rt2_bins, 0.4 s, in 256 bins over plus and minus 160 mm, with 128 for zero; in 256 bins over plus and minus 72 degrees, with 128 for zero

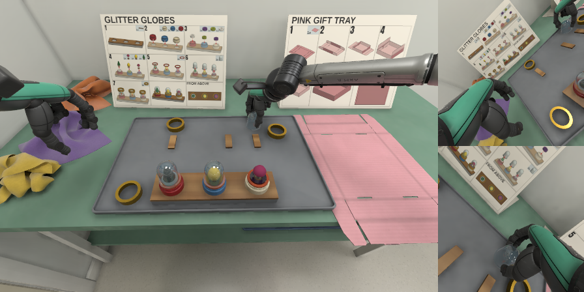R 650 -115 39, 0 0 -100, 98 19 0, 37, tips 14 19 125, 24 71 126, 6 70 126, -10 40 66, -21 39 59. L 442 280 164, 0 0 -100, -99 16 0, 55, tips 15 -11 124, 24 -82 126, 6 -81 125, -10 -40 66, -21 -39 60. Base. Head 0 35. Camera 180 0 417, 68 0 -74, 0 -100 0

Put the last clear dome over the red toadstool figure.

0 128 128 135 128 128 128 198 129 134 126 128 124 127 128 129 128 128 128 126 129 129 125 128 128 128 128 128 128 108 128 128 128 128 128 128 128 128 128 128 128 128 128 128 128 128 128 128 128 128
